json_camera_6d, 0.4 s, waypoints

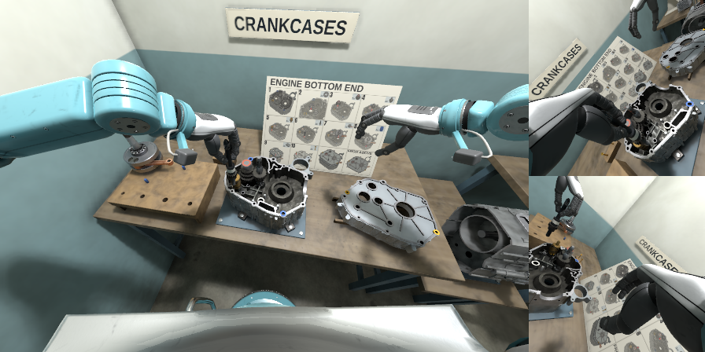R 268 -84 446, -18 41 89, -62 -75 22, 48, tips 15 15 125, 21 78 125, 4 78 126. L -90 -46 424, 4 57 82, -60 66 -44, 2, tips 15 -39 124, 24 -59 126, 7 -54 124. Base. Camera 604, 0 -61 -79
{"right": {"position": [0.268, -0.084, 0.446], "rotation": [-0.763, 0.514, -0.393, -0.620, -0.754, 0.217], "gripper": 0.048, "thumb": [0.015, 0.015, 0.125], "index": [0.021, 0.078, 0.125], "middle": [0.004, 0.078, 0.126]}, "left": {"position": [-0.090, -0.046, 0.424], "rotation": [0.796, 0.480, -0.370, -0.605, 0.665, -0.438], "gripper": 0.002, "thumb": [0.015, -0.039, 0.124], "index": [0.024, -0.059, 0.126], "middle": [0.007, -0.054, 0.124]}, "base": [0.000, 0.000, 0.000]}

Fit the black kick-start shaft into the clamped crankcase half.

{"right": {"position": [0.268, -0.085, 0.446], "rotation": [-0.763, 0.514, -0.393, -0.620, -0.755, 0.216], "gripper": 0.048, "thumb": [0.015, 0.015, 0.125], "index": [0.021, 0.078, 0.126], "middle": [0.004, 0.078, 0.126]}, "left": {"position": [-0.019, -0.017, 0.452], "rotation": [0.795, 0.479, -0.371, -0.605, 0.667, -0.435], "gripper": 0.000, "thumb": [0.017, -0.049, 0.121], "index": [0.022, -0.051, 0.123], "middle": [0.006, -0.052, 0.123]}, "base": [0.000, 0.000, 0.000]}
